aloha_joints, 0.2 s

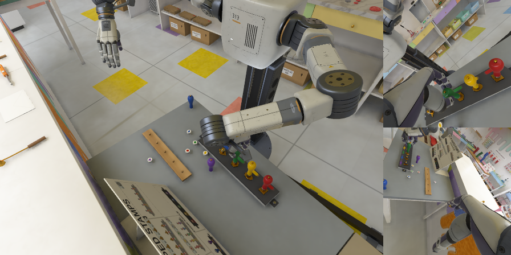R joints -39 117 42 97 129 -55 -32, 540 -319 1113, 0 0 -100, 65 76 0, 96, tips 15 -12 123, 21 106 124, 4 106 125, -13 107 122, -28 104 102. L joints 98 41 -110 82 120 -106 -143, 489 272 960, 1 0 -100, 100 -5 1, 19, tips 16 -30 124, 23 -63 125, 5 -64 125, -10 -43 56, -22 -42 51. Torso joints 695. Base. Camera 885 500 1638, -42 -48 -77, -71 70 -5
[1.713, 0.716, -1.919, 1.436, 2.092, -1.855, -2.501, 0.19, 0.016, -0.030, 0.124, 0.023, -0.063, 0.125, 0.005, -0.064, 0.125, -0.010, -0.043, 0.056, -0.022, -0.042, 0.051, -0.674, 2.038, 0.728, 1.698, 2.251, -0.953, -0.557, 1.00, 0.015, -0.012, 0.123, 0.021, 0.106, 0.124, 0.004, 0.106, 0.125, -0.013, 0.107, 0.122, -0.028, 0.104, 0.102, 0.695, 0.000, 0.000, 0.000]

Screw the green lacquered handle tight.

[1.711, 0.712, -1.919, 1.433, 2.093, -1.855, -2.500, 0.04, 0.015, -0.038, 0.121, 0.023, -0.059, 0.124, 0.006, -0.060, 0.123, -0.010, -0.044, 0.055, -0.021, -0.042, 0.051, -0.675, 2.038, 0.728, 1.697, 2.252, -0.953, -0.558, 1.00, 0.015, -0.012, 0.123, 0.021, 0.106, 0.124, 0.004, 0.106, 0.125, -0.013, 0.107, 0.122, -0.028, 0.104, 0.102, 0.695, 0.000, 0.000, 0.000]
